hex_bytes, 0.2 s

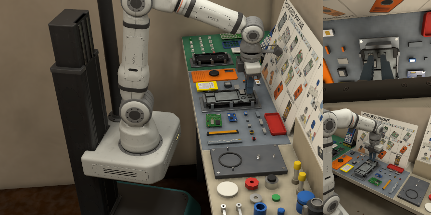R 247 875 1437, 0 100 7, 4 7 -100, 13. Camera 930, -3 55 84, 100 6 0

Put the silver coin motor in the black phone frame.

7AAA0B7B87C27F77FFE1F
